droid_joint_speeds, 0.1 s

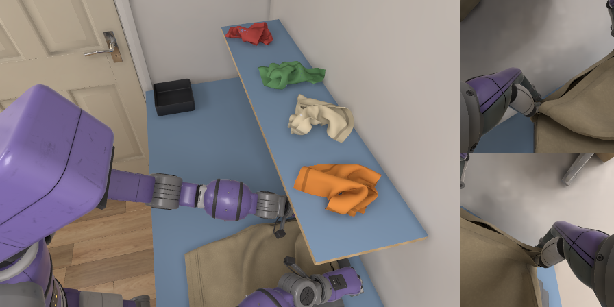R joints 70 3 -40 44 -14 -31 51, 737 -72 820, 41 0 -91, 91 0 41, 0, tips 15 37 125, 22 50 126, 5 52 127, -12 47 122. L joints 67 10 -36 49 -5 -30 41, 738 134 821, 41 0 -91, -91 0 -41, 0, tips 16 -36 124, 21 -48 125, 5 -48 126, -13 -47 121. Torso joints 452. Base. Camera 384 -259 1700, 13 64 -76, 97 -23 -3

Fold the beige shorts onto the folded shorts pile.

[0.00, 0.00, 0.00, 0.00, 0.00, 0.00, 0.00, 1.00, 0.000, 0.000, 0.000, 0.000, 0.000, 0.000, 0.000, 0.000, 0.000, 0.000, 0.000, 0.000, 0.00, 0.00, 0.00, 0.00, 0.00, 0.00, 0.00, 1.00, 0.000, 0.000, 0.000, 0.000, 0.000, 0.000, 0.000, 0.000, 0.000, 0.000, 0.000, 0.000, 0.000, 0.000, 0.000, 0.00]
